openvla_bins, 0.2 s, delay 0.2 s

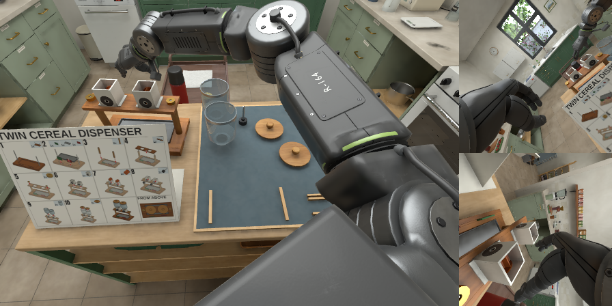R -273 -241 637, -4 7 100, -100 -1 -4, 81, tips 12 -9 104, 19 89 104, 6 86 106, -8 34 55, -18 32 50. L -556 -37 252, -10 28 95, 1 96 -29, 16, tips 13 -25 105, 20 -53 105, 5 -54 106, -8 -34 55, -18 -33 50. Base. Head -33 52. Camera 632, 0 -61 -79

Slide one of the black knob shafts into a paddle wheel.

140 121 134 128 124 146 210 128 136 128 128 121 128 128 121 128 128 128 128 128 128 128 128 128 128 128 128 128 53 128 128 128 128 128 128 128 128 128 128 128 128 128 128 128 128 128 128 128 128
